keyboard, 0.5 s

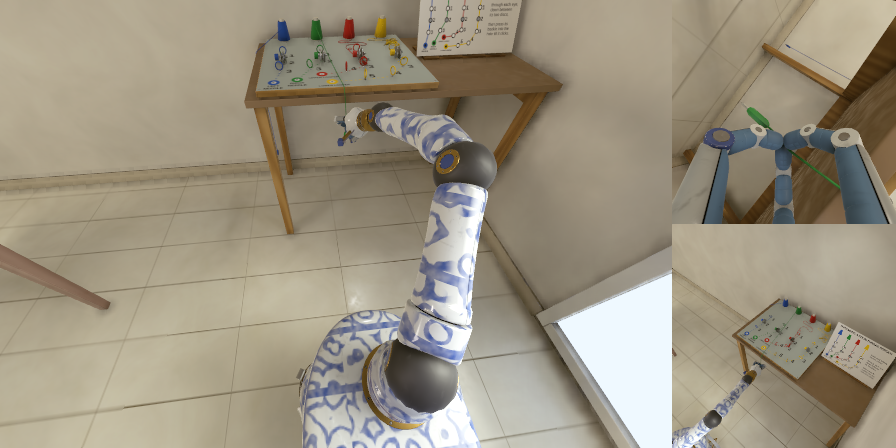R 34 464 827, -36 52 77, -21 -85 48, 2, tips 0 -10 132, 8 4 132, -7 4 132. Base. Head -6 51. Camera 1125, 0 78 62, 100 0 0

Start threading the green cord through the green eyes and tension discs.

> a2 f1 w4 x2
